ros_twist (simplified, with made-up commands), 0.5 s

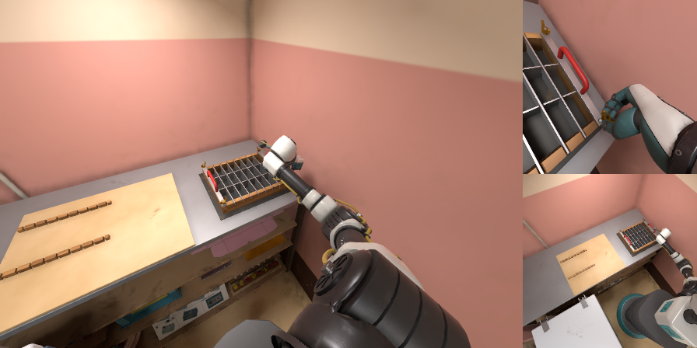R 431 -624 96, 1 -2 -100, 20 -98 2, 8, tips 14 33 124, 25 56 125, 6 56 125, -10 43 56, -22 42 51. Base. Head -45 38. Camera 66 -68 630, 53 -56 -64, -71 -70 2

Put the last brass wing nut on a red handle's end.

twist: {linear: {x: 0.001, y: 0.001, z: -0.010}, angular: {x: -0.02, y: 0.10, z: 0.00}}
gripper: {position: 0.000}
thumb: {thumb_x: 0.000, thumb_y: 0.000, thumb_z: 0.000}
index: {index_x: 0.000, index_y: 0.000, index_z: 0.000}
middle: {middle_x: 0.000, middle_y: 0.000, middle_z: 0.000}
ring: {ring_x: 0.000, ring_y: 0.000, ring_z: 0.000}
little: {little_x: 0.000, little_y: 0.000, little_z: 0.000}
cmd_vel: {linear: {x: 0.000, y: 0.000}, angular: {z: 0.000}}
head: {pan: 0.00, tilt: 0.00}
